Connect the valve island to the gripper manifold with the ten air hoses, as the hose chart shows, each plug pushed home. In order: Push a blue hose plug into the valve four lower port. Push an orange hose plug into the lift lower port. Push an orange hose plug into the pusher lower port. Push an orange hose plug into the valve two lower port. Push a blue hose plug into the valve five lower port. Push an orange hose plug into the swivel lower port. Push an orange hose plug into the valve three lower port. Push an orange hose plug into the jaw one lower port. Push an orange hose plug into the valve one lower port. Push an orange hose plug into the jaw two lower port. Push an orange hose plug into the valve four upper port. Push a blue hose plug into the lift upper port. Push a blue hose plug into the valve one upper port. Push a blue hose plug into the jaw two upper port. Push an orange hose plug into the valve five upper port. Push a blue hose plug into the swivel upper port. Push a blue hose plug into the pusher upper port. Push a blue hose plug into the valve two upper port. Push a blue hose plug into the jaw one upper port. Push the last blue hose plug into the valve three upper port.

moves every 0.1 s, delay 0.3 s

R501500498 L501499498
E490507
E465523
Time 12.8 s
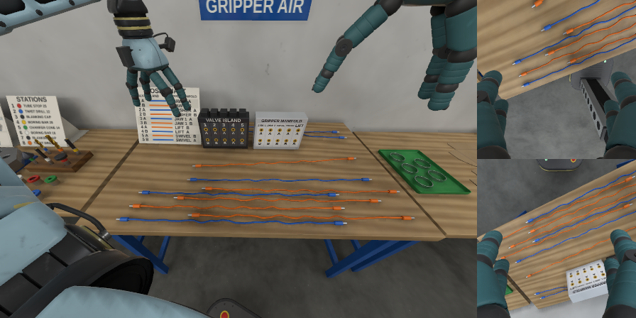C542 R547516309500600500410500544112t519434631i519566631m481566631r481434631e576498248 L453540350500600500590500456112t519566631i519434631m481434631r481566631e408508293 E525543

E436542
E415556
E414556
E436542
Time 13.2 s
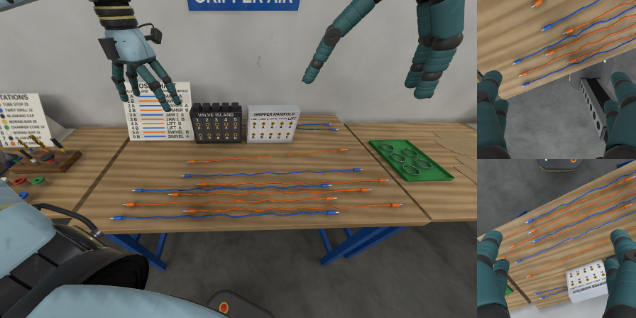C546 R538515315500600500405500533112t519434631i519566631m481566631r481434631e574496258 L440539345500600500595500467112t519566631i519434631m481434631r481566631e401506283 E519547

hold
hold
hold
hold
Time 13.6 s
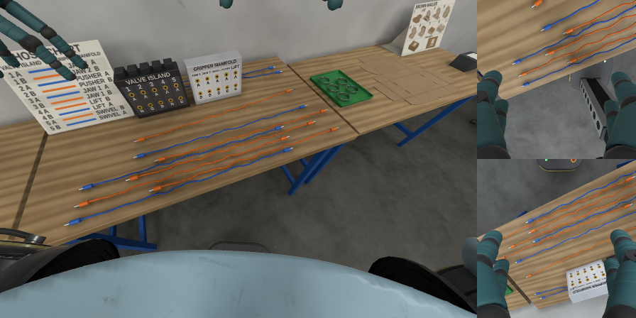C558 R512512326500600500400500503112t519434631i519566631m481566631r481434631e563493281 L409536325500600500600500497112t519566631i519434631m481434631r481566631e391503254 E501559

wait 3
R501498498 L501498499
R501493498e499494501 L501493499e500494501
R501487498e499488501 L501487499e500487501
R501480499e500480501 L501480498e500480501
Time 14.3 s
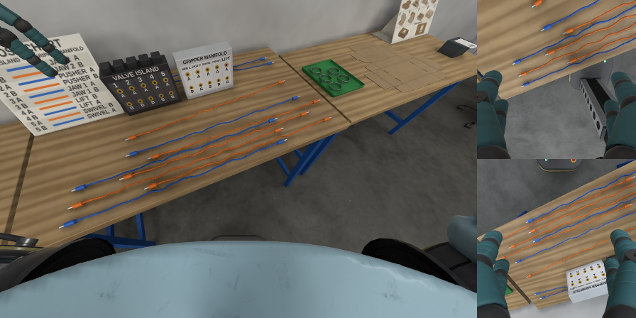C558 R511511326500600500400500501112t519434631i519566631m481566631r481434631e562493283 L408535323500600500600500499112t519566631i519434631m481434631r481566631e391503252 E500560

R502474499e498475500 L501473498e501474501
R502467499e495473500 L501467498e502471501
R502466498e495472499 L501466499e502470502
R501469498e497472500 L501468499e502471502
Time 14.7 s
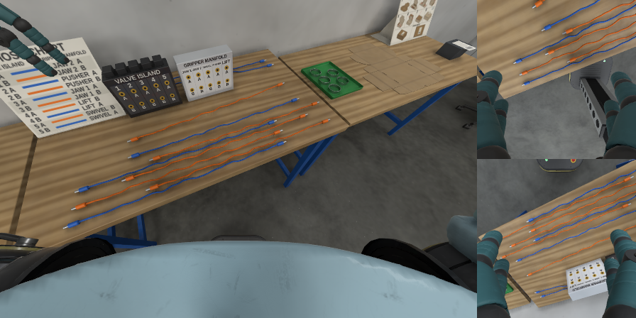C559 R510511326500600500400500501112t519434631i519566631m481566631r481434631e562494283 L407535323500600500600500499112t519566631i519434631m481434631r481566631e391504252 E500560

R501472498e498473501 L501471499e501471501
R501472499e499473501 L502472499e501472501
R502472499e499473501 L502472498e500472501
R502471499e499472500 L502471498e500472501
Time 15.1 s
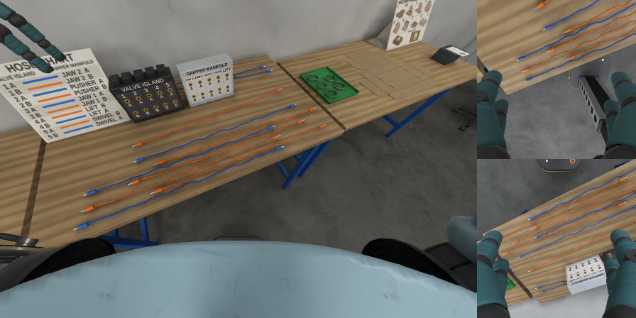C558 R510510326500600500400500501112t519434631i519566631m481566631r481434631e561493282 L407534324500600500600500499112t519566631i519434631m481434631r481566631e391503252 E500560

R502471498e499472501 L501471498e500472501
R501470498e498471500 L501470499e501471501
R501471498e499472501 L501471499e501471501
R501471499e499472501 L501471499e501471501
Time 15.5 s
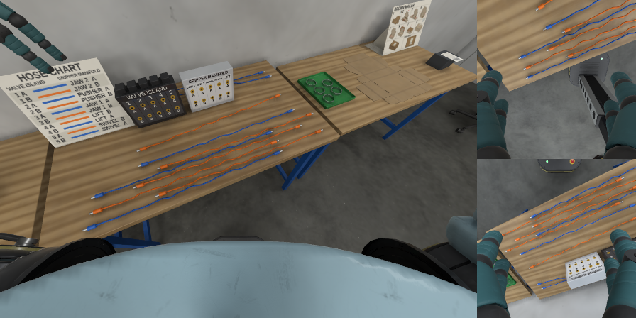C558 R511510326500600500400500501112t519434631i519566631m481566631r481434631e561493282 L407534323500600500600500499112t519566631i519434631m481434631r481566631e391503252 E500560

R502471499e499472501 L502470498e501471501
R502471499e499472501 L502470498e501471501
R502472498e499472501 L502470498e501471501
R501474498e501474502 L501473498e500473501
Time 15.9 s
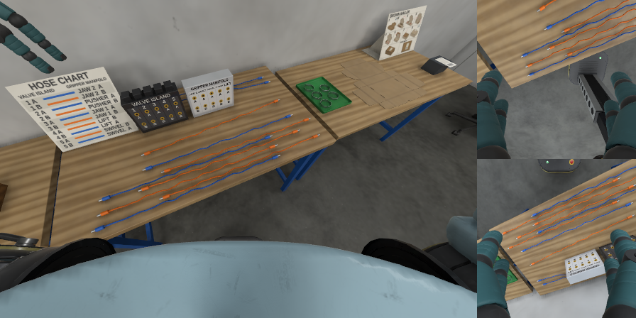C558 R511510326500600500400500501112t519434631i519566631m481566631r481434631e561493282 L407534323500600500600500499112t519566631i519434631m481434631r481566631e391503252 E500560

R501479498e504474502 L501478499e498475501
R501485498e504481502 L501485499e498482501
hold
hold
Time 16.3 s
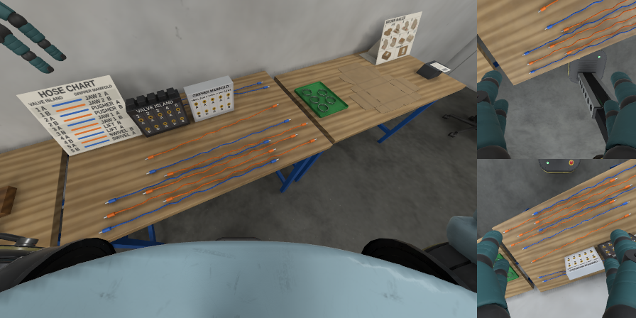C558 R510510326500600500400500501112t519434631i519566631m481566631r481434631e561493282 L407534323500600500600500499112t519566631i519434631m481434631r481566631e391503252 E500560

hold
hold
B501500501
B506500506
B515499514
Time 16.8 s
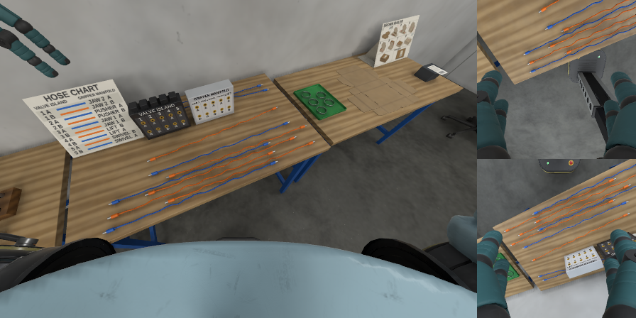C558 R510512326500600500400500501112t519434631i519566631m481566631r481434631e562493282 L407536323500600500600500499112t519566631i519434631m481434631r481566631e391503252 E500560

L501500501 B523498522
B531498529
B538499535
B543499540
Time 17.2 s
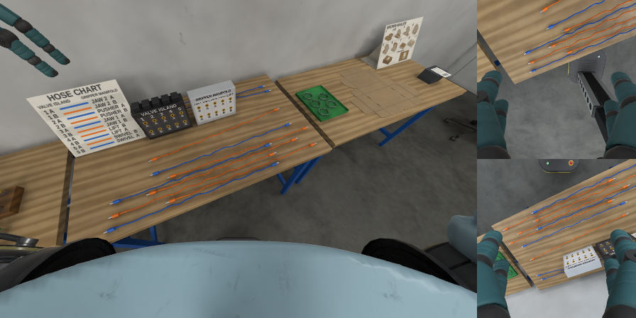C558 R510511326500600500400500501112t519434631i519566631m481566631r481434631e561493287 L407535324500600500600500499112t519566631i519434631m481434631r481566631e391503255 E500560

B547498545
B551498548
R501499497 B552498549
B552499549
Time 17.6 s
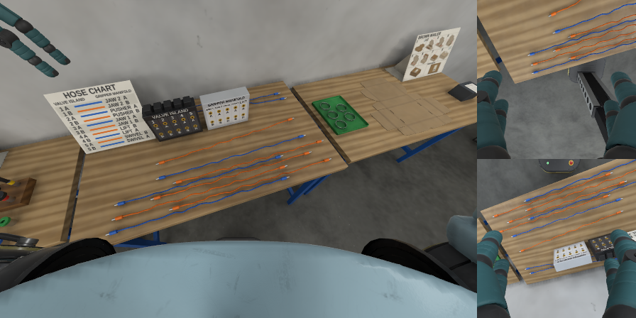C558 R510512326500600500400500501112t519434631i519566631m481566631r481434631e561493287 L407536324500600500600500499112t519566631i519434631m481434631r481566631e390503253 E500560

B551499548
B548498545
B543498541
B538498536
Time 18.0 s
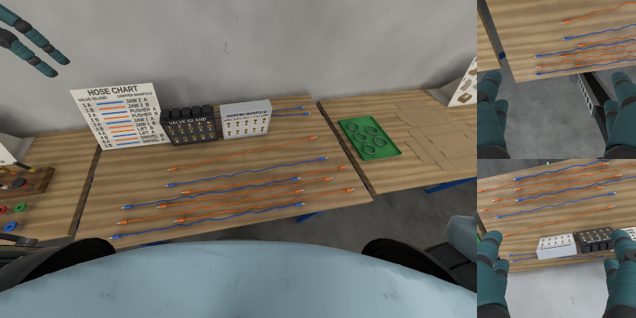C558 R510512326500600500400500501112t519434631i519566631m481566631r481434631e561493286 L407536323500600500600500499112t519566631i519434631m481434631r481566631e390503253 E500560

B532499530
B524499523
B515499515
B507499507
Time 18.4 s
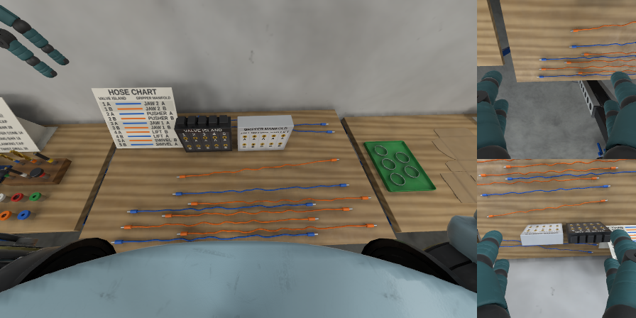C559 R510512325500600500400500501112t519434631i519566631m481566631r481434631e562493281 L407536323500600499600500499112t519566631i519434631m481434631r481566631e390503251 E500560

hold
hold
hold
hold
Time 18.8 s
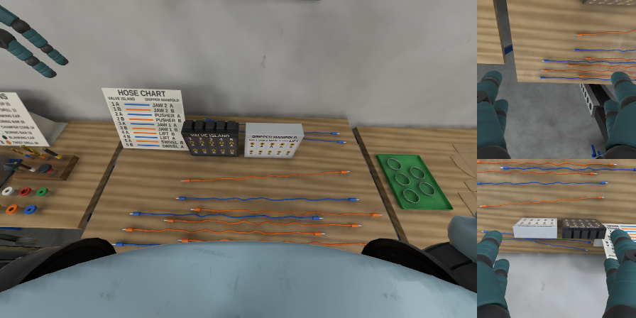C559 R510511325500600500400500501112t519434631i519566631m481566631r481434631e563493281 L407536323500600500600500499112t519566631i519434631m481434631r481566631e391503250 E500560

hold
R501501501
R503504500499500500500
R505512502498499499500
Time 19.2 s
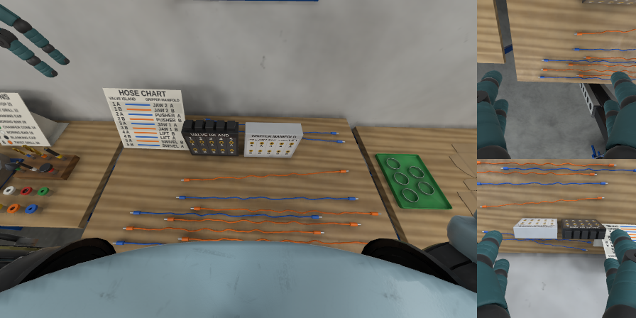C558 R510511326500600500400500501112t519434631i519566631m481566631r481434631e562493283 L407536324500600500600500499112t519566631i519434631m481434631r481566631e391503253 E500560

R507524506496499498500e506513516
R510539512495498496500e509522523
R512553516493497495500e514531530
R514565517492496495500e518539533
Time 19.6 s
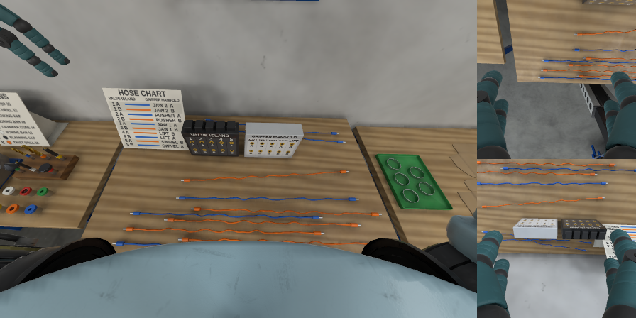C558 R511514327501600498400501501112t519434631i519566631m481566631r481434631e563495284 L407536323500600500600500499112t519566631i519434631m481434631r481566631e391503252 E500560

R516576515492496495500e521548535
R517584510492495496500e524558535
R518591505493495497500e527567532
R519594499494494499500e528575527
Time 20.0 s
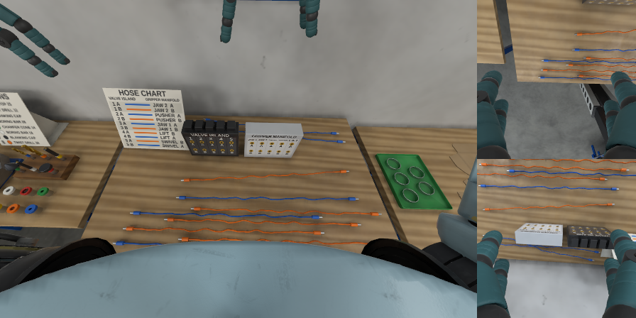C559 R515532332506599490400506497112t519434631i519566631m481566631r481434631e569506294 L407536324500600500600500499112t519566631i519434631m481434631r481566631e391503252 E500560

R519596492496495500500e531582518
R519595486498496502500e531585509
R519592480500498503500e532587498 Le501499501
R520586475502500504500e533585487
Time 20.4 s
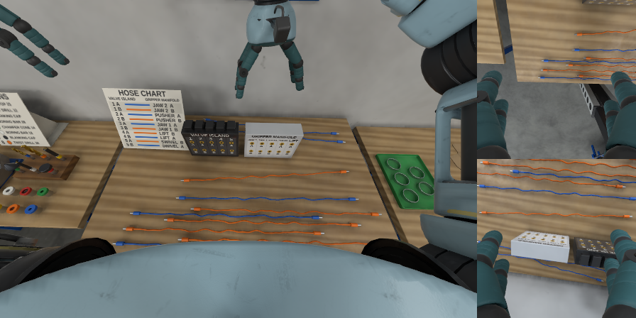C559 R520562334510598483401509490112t519434631i519566631m481566631r481434631e579530304 L407536323500600500600500499112t519566631i519434631m481434631r481566631e391504252 E500560

R520579471504502505500e532581477
R521570468505504505500e531574468
R521561466506505504500e529565462
R520552466507506503500e526555459
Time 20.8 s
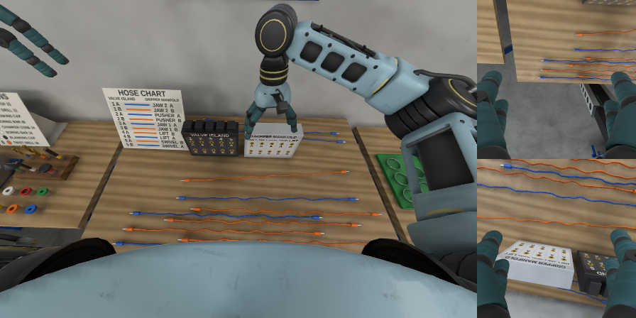C559 R525589329508598483401506488112t519434631i519566631m481566631r481434631e587551303 L407536323500600500600500499112t519566631i519434631m481434631r481566631e390503252 E500560

R520543467507507502500e523546458
R518534470507507502500e521537459
R517526473506506501500e518528463
R514519476505505501500e514520468
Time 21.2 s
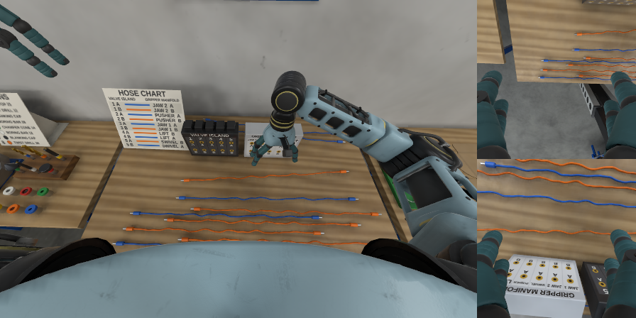C558 R532612318502600491400501494112t519434631i519566631m481566631r481434631e599578288 L407536323500600500600500499112t519566631i519434631m481434631r481566631e390503252 E500560

R511513481504504500500e510514475
R508509486503503500500e507509482
R506505492e504505490
hold
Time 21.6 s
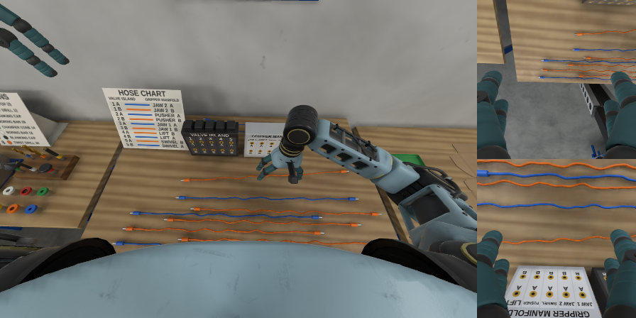C558 R537621309500600498400500501112t519434631i519566631m481566631r481434631e604585277 L407536323500600500600500499112t519566631i519434631m481434631r481566631e390503252 E500560

R501500498
hold
hold
hold
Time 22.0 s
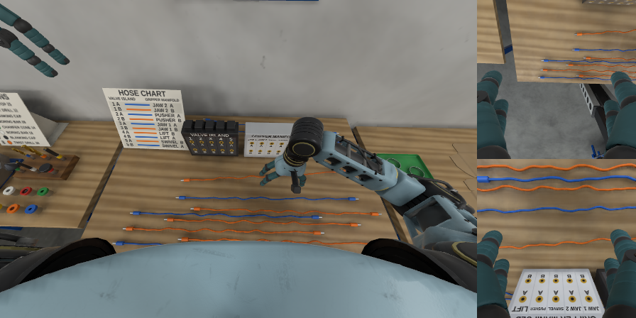C558 R539623307500600500400500503112t519434631i519566631m481566631r481434631e605586274 L407536324500600500600500499112t519566631i519434631m481434631r481566631e391503252 E500560

hold
hold
R501499498
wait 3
L500501498
L495508499499502501500
L485524499498505501500
L474545499496511502500e482525504
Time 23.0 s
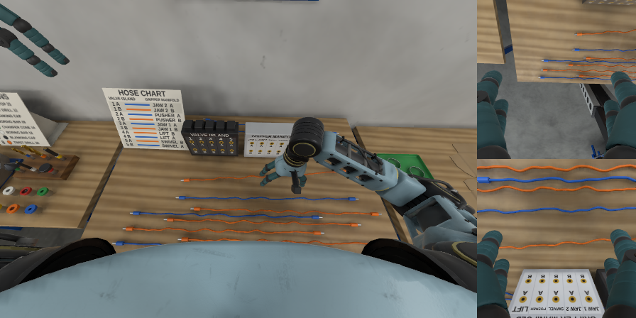C558 R539622307500600500400500503112t519434631i519566631m481566631r481434631e605586274 L407535323500600500600500499112t519566631i519434631m481434631r481566631e390503252 E500560

L464569498493517503500e474539504
R500500499 L460592494491523504500e470552503
L463612488490530504500e469565500
L473627480489538502500e472577497
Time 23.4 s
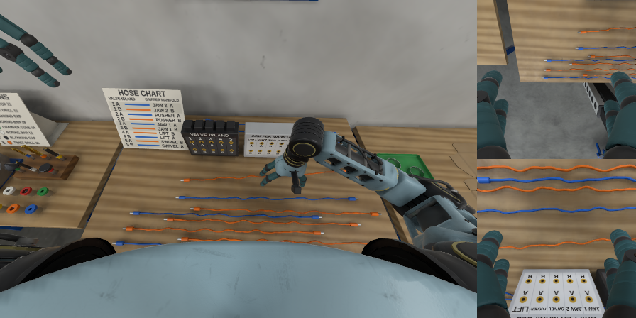C558 R539622307500600500400500503112t519434631i519566631m481566631r481434631e605586274 L401545324499600497600501491112t519566631i519434631m481434631r481566631e385510253 E500560

L489634472490544500500e477588490
L509635466492549497500e485593485
L530628463495552495500e496594479
L548615462498553492500e506590475
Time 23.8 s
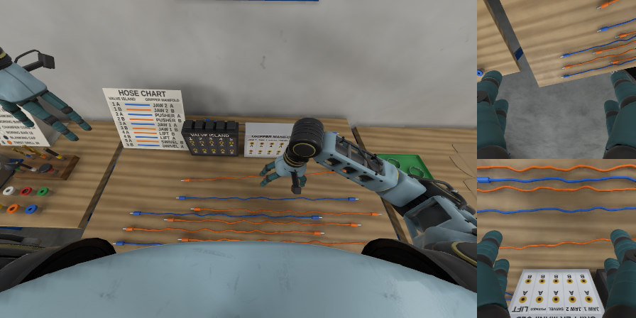C559 R539623306500600500400500503112t519434631i519566631m481566631r481434631e606586274 L390582320492599486590501457112t519566631i519434631m481434631r481566631e376534252 E500560

L563596466502551490500e515585473
L570576470506547489500e522576472
L570555477508540489500e525564473
L562537482509532491500e525550475
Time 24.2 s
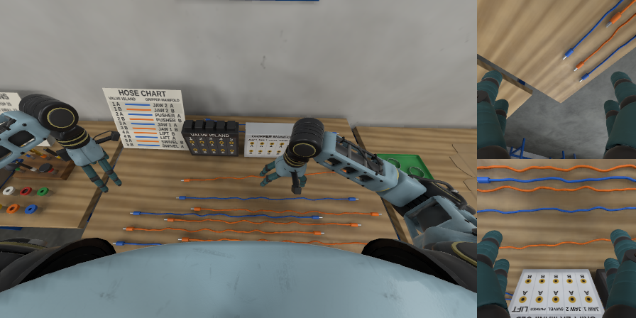C558 R539623307500600500400500503112t519434631i519566631m481566631r481434631e606586274 L398624308490598485552492415112t519566631i519434631m481434631r481566631e376564245 E500560

L550523488508523493500e521536481
L533512492506515495500e515523487
L518505496
hold
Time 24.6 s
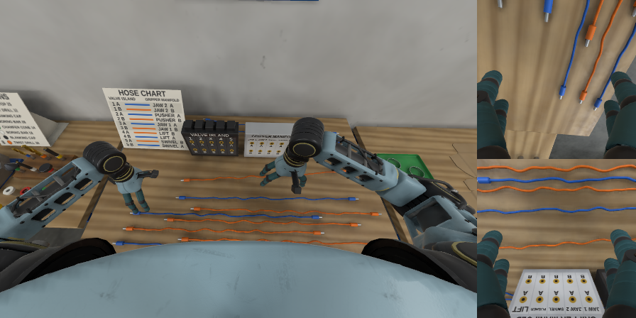C558 R539623307500600500400500503112t519434631i519566631m481566631r481434631e605586274 L417641302496600494513495401112t519566631i519434631m481434631r481566631e382579239 E500560

hold
hold
hold
hold
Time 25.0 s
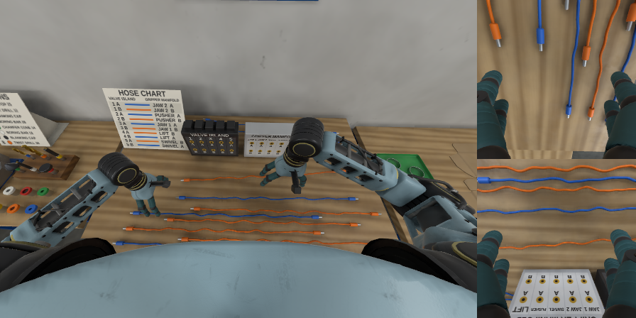C558 R539623307500600500400500503112t519434631i519566631m481566631r481434631e605586274 L426644300500600500499500400112t519566631i519434631m481434631r481566631e385585235 E500560

hold
L500499498
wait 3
R506502501500503500500t500506500i500494500m500494500r500506500e506494499 L502501499t500494500i500506500m500506500r500494500
R512505503500506500500t500512500i500488500m500488500r500512500e512488497 L503502499t500488500i500512500m500512500r500488500
